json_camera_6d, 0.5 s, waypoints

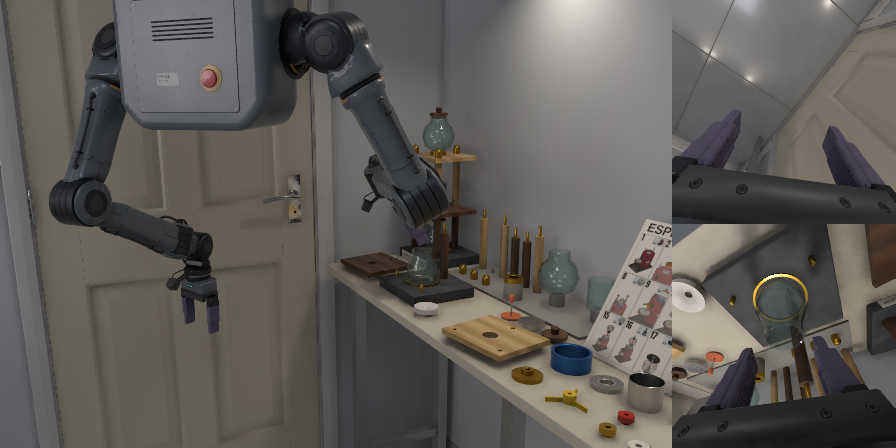R 214 31 1637, 44 86 26, -13 -22 97, 64. L -351 258 1638, 2 97 22, -73 -14 67, 94. Base. Camera 1357, -2 -97 -22
{"right": {"position": [0.214, 0.031, 1.637], "rotation": [-0.891, 0.455, -0.012, -0.126, -0.223, 0.967], "gripper": 0.064}, "left": {"position": [-0.351, 0.258, 1.638], "rotation": [-0.679, 0.176, -0.713, -0.734, -0.139, 0.665], "gripper": 0.094}, "base": [0.000, 0.000, 0.000]}

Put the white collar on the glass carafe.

{"right": {"position": [0.193, 0.058, 1.562], "rotation": [-0.911, 0.372, 0.179, 0.099, -0.225, 0.969], "gripper": 0.074}, "left": {"position": [-0.351, 0.258, 1.638], "rotation": [-0.679, 0.175, -0.713, -0.734, -0.139, 0.665], "gripper": 0.094}, "base": [0.000, 0.000, 0.000]}
